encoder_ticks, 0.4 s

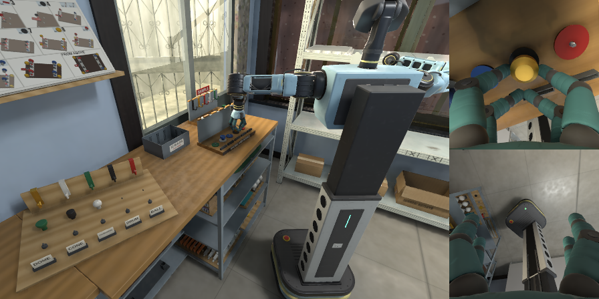R joints 121 84 -110 132 -80 96 1, 347 -301 271, 0 0 -100, -68 -73 0, 112, tips 19 -66 131, 19 66 131, -19 66 131, -19 -66 131. L joints 79 75 -105 87 -92 65 -49, 439 462 60, 0 0 -100, 47 -88 0, 30, tips 18 23 131, 19 -23 131, -19 -7 126, -19 6 126. Torso joints 828. Base. Camera -832 570 676, 85 -2 -52, -2 -100 0
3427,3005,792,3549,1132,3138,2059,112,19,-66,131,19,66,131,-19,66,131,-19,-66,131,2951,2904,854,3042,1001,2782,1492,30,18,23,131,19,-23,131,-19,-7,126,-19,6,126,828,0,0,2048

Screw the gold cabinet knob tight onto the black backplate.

3426,3003,791,3548,1131,3136,2059,112,19,-66,131,19,66,131,-19,66,131,-19,-66,131,2934,2900,870,2992,1022,2784,745,15,18,11,127,19,-2,123,-19,-3,124,-19,3,124,828,0,0,2048
